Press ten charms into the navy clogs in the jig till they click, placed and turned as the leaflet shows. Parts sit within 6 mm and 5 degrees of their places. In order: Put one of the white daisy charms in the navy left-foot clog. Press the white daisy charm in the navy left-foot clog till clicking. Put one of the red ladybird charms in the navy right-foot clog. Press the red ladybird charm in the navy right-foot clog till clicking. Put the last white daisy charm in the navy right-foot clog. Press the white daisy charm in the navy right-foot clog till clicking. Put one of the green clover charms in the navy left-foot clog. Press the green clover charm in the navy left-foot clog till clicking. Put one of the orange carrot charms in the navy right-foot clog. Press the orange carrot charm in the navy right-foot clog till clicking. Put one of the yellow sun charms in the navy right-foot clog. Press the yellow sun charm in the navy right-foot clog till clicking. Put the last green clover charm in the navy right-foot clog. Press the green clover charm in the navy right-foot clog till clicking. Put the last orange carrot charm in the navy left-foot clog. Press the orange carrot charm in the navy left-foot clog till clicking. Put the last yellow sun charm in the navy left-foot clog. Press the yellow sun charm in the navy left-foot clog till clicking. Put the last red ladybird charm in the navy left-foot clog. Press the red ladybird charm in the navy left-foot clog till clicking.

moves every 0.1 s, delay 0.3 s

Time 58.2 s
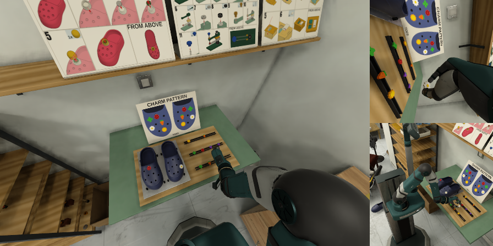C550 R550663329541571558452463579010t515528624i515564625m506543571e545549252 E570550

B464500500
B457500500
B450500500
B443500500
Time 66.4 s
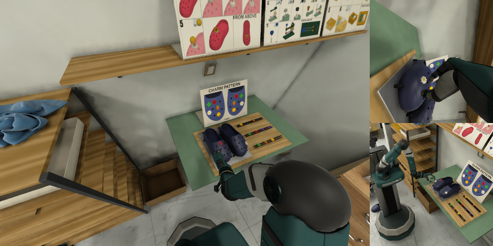C550 R555669327545570556451467581017t515525624i515569625m506543574e547554258 E570550

R530490516486505501500
R529492516486505502500
R528494516487505502500
R524497513490504501500
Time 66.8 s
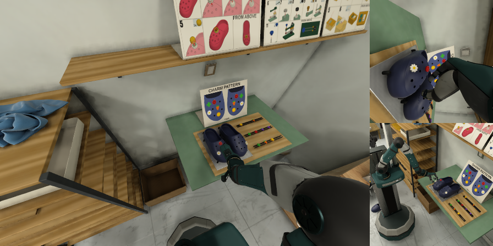C550 R566664333547579538457483589017t515525624i515569625m506543574e550547249 E570550

R518500509494503501500
R510501504
hold
hold
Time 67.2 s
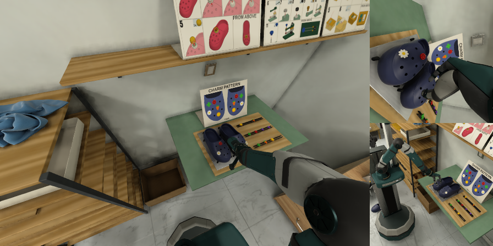C550 R576662338547585522463497593017t515525624i515569625m506543574e554547248 E570550

hold
hold
B507500500
B520500500
R502500501 B534500500
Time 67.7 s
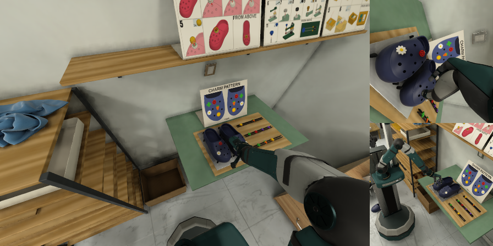C550 R578663339547586520464498593017t515525624i515569625m506543574e555547249 E570550

B545500500
B554500500
B560500500
B563500501
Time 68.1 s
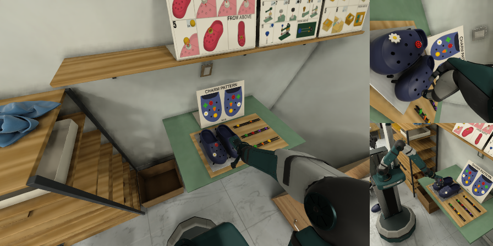C550 R578662339547586520464498593017t515525624i515569625m506543574e553547248 E570550

B561500501
B555500500
B547500500
B536500500
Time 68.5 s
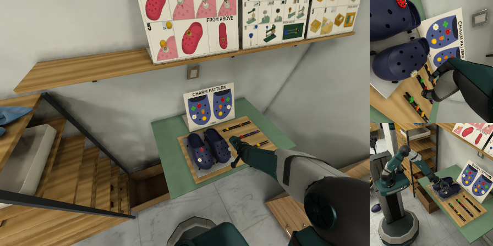C550 R578663339547586520464498593017t515525624i515569625m506543574e551547247 E570550

B523500500
hold
hold
hold
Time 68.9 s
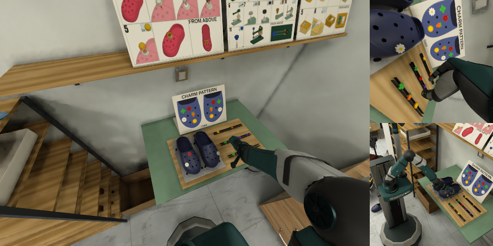C550 R578663339547586520464498593017t515525624i515569625m506543574e553547248 E570550

hold
R501502500t500499500i500501500
R500512500t500497500i500503500
R501524501
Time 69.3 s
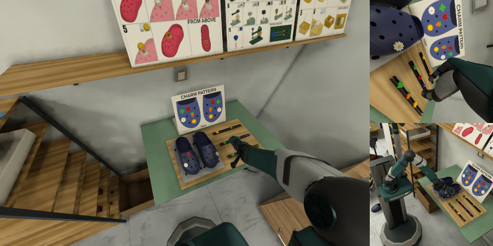C550 R578662339547586520464498593017t515525624i515569625m506543574e555547249 E570550

R503536502
R504543501500500499500
R503542500
R501536500
